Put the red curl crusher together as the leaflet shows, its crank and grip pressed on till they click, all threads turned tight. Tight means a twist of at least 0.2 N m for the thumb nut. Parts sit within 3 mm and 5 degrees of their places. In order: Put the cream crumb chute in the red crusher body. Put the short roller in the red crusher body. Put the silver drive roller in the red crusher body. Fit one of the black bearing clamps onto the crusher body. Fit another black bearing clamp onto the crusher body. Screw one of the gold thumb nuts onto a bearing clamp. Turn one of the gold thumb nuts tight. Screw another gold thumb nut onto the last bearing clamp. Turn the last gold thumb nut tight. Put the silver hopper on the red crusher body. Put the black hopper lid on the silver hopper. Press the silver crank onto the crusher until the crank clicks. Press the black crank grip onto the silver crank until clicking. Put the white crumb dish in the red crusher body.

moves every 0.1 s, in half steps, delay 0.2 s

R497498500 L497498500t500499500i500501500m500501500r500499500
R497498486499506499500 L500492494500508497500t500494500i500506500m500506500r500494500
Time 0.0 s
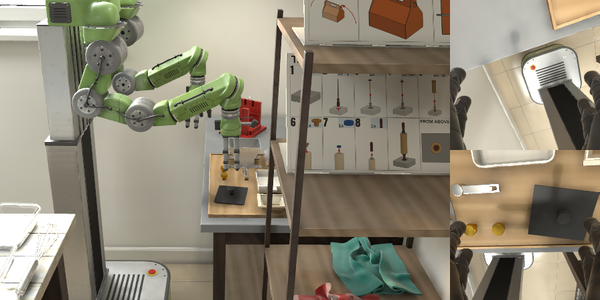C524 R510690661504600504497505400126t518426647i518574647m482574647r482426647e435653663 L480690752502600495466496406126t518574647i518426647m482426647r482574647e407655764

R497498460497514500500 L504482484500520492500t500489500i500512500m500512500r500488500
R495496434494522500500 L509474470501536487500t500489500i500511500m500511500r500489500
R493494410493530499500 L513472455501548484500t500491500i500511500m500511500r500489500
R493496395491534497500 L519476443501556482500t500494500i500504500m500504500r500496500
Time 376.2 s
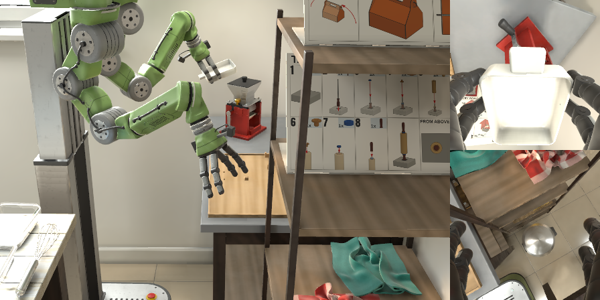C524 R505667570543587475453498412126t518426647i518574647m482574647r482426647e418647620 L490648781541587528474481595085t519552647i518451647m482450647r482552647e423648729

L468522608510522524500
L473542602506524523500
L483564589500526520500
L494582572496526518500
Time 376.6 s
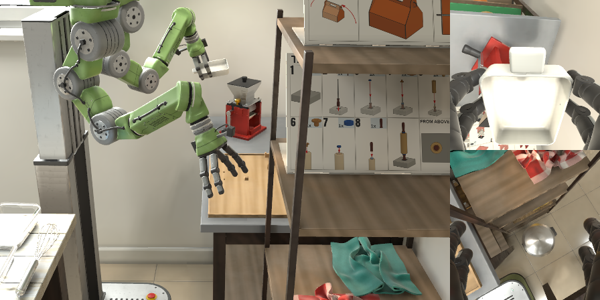C524 R505667570543587475453498412126t518426647i518574647m482574647r482426647e418647620 L484653803530591527495473596085t519552647i518451647m482450647r482552647e428645739

L504598554495528517500
L512606539492530514500
L515608531489530511500
L516608527487530510500
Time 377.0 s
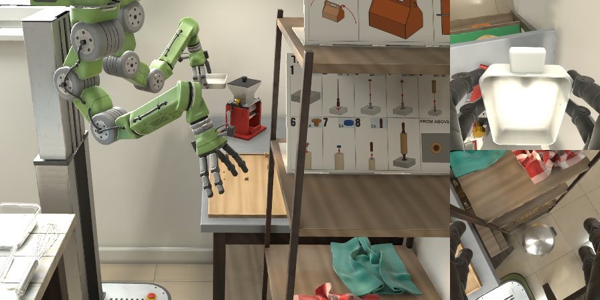C524 R505667570543587475453498412126t518426647i518574647m482574647r482426647e418647620 L485673815523596517518479596085t519552647i518451647m482450647r482552647e432649748

L516610527486530509500
L516608527486532509500
L515600525486530506500
L513590521487526504500
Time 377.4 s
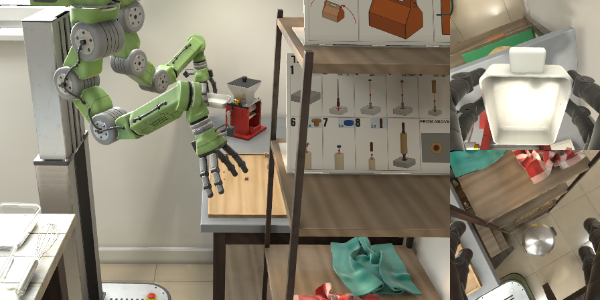C524 R505667570543587475453498412126t518426647i518574647m482574647r482426647e418647620 L488695821518598501539492592085t519552647i518451647m482450647r482552647e436650756

L510566515490520502500
L506542508494514500500
L501520504
hold
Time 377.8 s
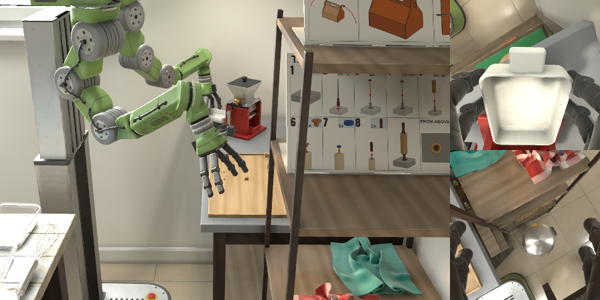C524 R505667570543587475453498412126t518426647i518574647m482574647r482426647e418647620 L491710824514598490553501585085t519552647i518451647m482450647r482552647e441647764

hold
hold
hold
hold
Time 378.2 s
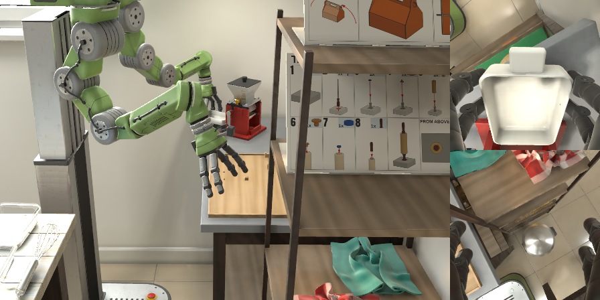C524 R505667570543587475453498412126t518426647i518574647m482574647r482426647e418647620 L491711824515598491554500584085t519552647i518451647m482450647r482552647e441647764

L500498497
hold
L499498496
hold
hold
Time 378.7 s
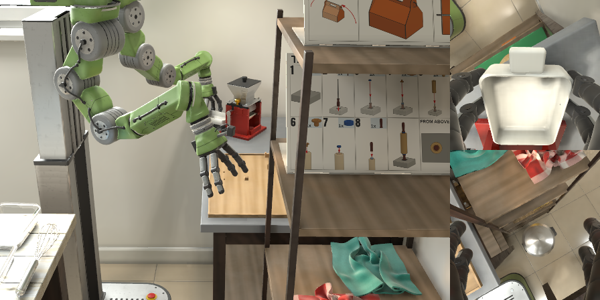C524 R505667570543587475453498412126t518426647i518574647m482574647r482426647e418647620 L491712824515598491554500584085t519552647i518451647m482450647r482552647e441647764

hold
L501498490
L508498480501502499500
L521500473
L534500471
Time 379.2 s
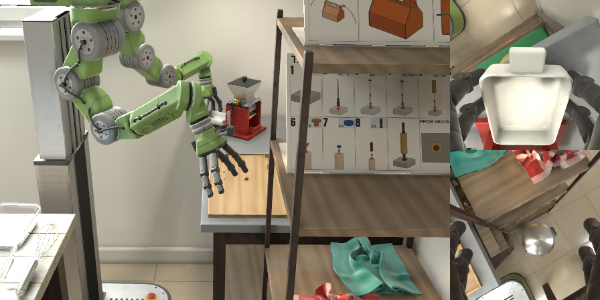C524 R505667570543587475453498412126t518426647i518574647m482574647r482426647e418647620 L492712822515598491554500584085t519552647i518451647m482450647r482552647e441648763

L541500470
L542498471
L542498471
L541498473
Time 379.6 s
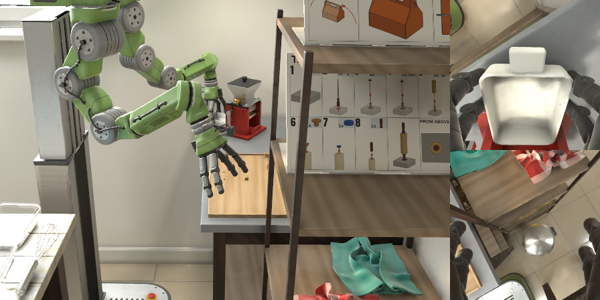C524 R505667570543587475453498412126t518426647i518574647m482574647r482426647e418647620 L500712817515598491554499584085t519552647i518451647m482450647r482552647e444648760

L535500475
L528500480
L520500483
L515500487
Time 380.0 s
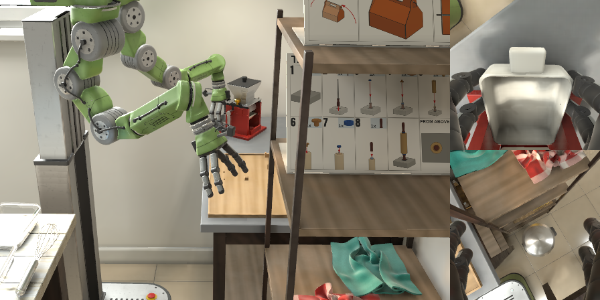C524 R505667570543587475453498412126t518426647i518574647m482574647r482426647e418647620 L507713812515598491554499584085t519552647i518451647m482450647r482552647e447648759

L508500491e504506499
hold
hold
hold
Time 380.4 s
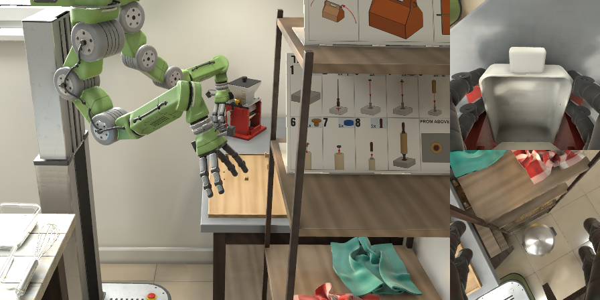C524 R505667570543587475453498412126t518426647i518574647m482574647r482426647e418648620 L510713810515598491554499584085t519552647i518451647m482450647r482552647e448649759

L499498499
Lt500490500i500517499m500518499r500480499
Lt500501500i500500501m500500501r500500501
Li500499500m500499500r500501500
Lt500501500i500499500m500499500r500501500
Lt500502500i500499500m500499500r500501500
Lt500503500i500498500m500498500r500502500
Lt500506500i500493500m500493500r500507500
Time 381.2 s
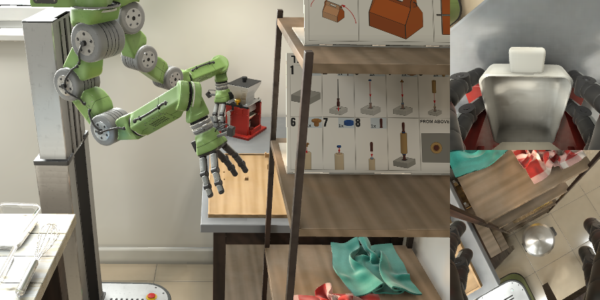C524 R505667570543587475453498412126t518426647i518574647m482574647r482426647e418648620 L510713810515598491554499584091t519555647i518448647m482447647r482555647e448648759

Lt500504500r500505500
Lr500502500
hold
L492498503
L480498509
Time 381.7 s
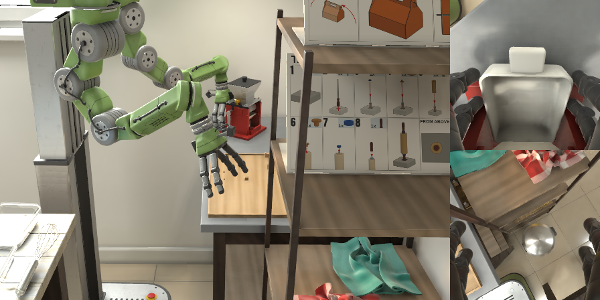C524 R505667570543587475453498412126t518426647i518574647m482574647r482426647e418648620 L510713810515598491554499584101t519559647i518441647m482441647r482559647e448648759

L462498519
L444498532
L441496535
L457496525
